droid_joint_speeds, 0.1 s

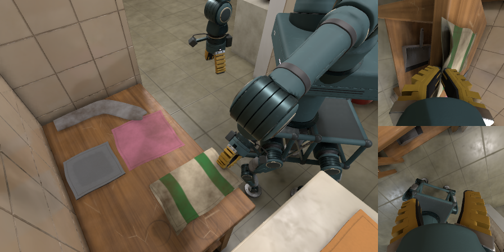R joints -41 56 -17 122 -14 13 15, 400 20 734, 0 0 -100, 48 -88 0, 71. L joints 52 81 3 128 2 -97 72, 332 353 563, 57 55 -60, 44 42 80, 2. Torso joints 20. Camera 367 764 1231, 12 -64 -76, -99 -16 -3

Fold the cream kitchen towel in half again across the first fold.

[0.00, 0.00, 0.00, 0.00, 0.00, 0.00, 0.00, 0.20, 0.01, -0.67, 0.19, 0.25, 0.43, 1.20, -0.15, 0.98, 0.000]
